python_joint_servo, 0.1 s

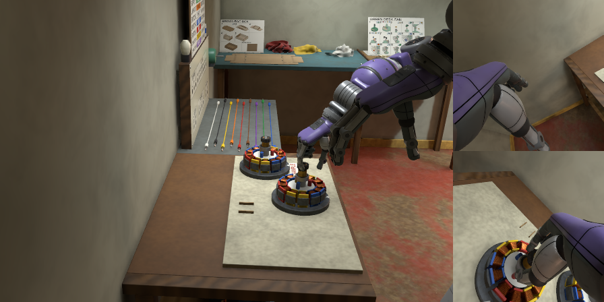R joints 33 79 -47 117 49 -41 34, 398 -309 135, 1 1 -100, 97 25 1, 22, tips 17 22 124, 15 74 125, 6 44 74, -10 41 66. L joints 88 65 -50 124 71 -96 51, 420 243 415, 0 0 -100, -100 0 0, 96, tips 15 12 123, 21 -106 124, 4 -106 125, -13 -107 122. Torso joints 531. Base. Camera 645 870 684, 0 -92 -39, -100 0 1
right.servo_j([0.571, 1.374, -0.826, 2.048, 0.848, -0.712, 0.595])
right.gripper.move(0.022)
right.move_thumb(0.017, 0.022, 0.124)
right.move_index(0.015, 0.074, 0.125)
right.move_middle(0.006, 0.044, 0.074)
right.move_ring(-0.010, 0.041, 0.066)
left.servo_j([1.534, 1.126, -0.866, 2.162, 1.247, -1.675, 0.895])
left.gripper.move(0.096)
left.move_thumb(0.015, 0.012, 0.123)
left.move_index(0.021, -0.106, 0.124)
left.move_middle(0.004, -0.106, 0.125)
left.move_ring(-0.013, -0.107, 0.122)
torso.move(0.531)
base.move(0.000, 0.000, 0.000)

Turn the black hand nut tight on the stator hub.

right.servo_j([0.584, 1.399, -0.831, 1.966, 0.969, -0.654, 0.471])
right.move_thumb(0.016, 0.021, 0.124)
right.move_index(0.015, 0.072, 0.125)
right.move_ring(-0.010, 0.041, 0.065)
left.servo_j([1.536, 1.121, -0.868, 2.164, 1.245, -1.680, 0.899])
base.move(0.000, 0.000, 0.001)
